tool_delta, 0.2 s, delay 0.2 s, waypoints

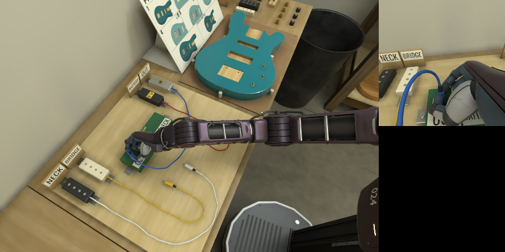R -168 617 261, -55 70 -46, -65 -1 76, 0, tips 19 30 89, 16 48 92, 5 38 53, -9 36 47, -18 35 43. Base. Camera 656, 1 86 51, 100 -1 0

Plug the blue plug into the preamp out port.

R496499502500499501501t498521486i505479482m500500500r500500500l501499501 B500500500
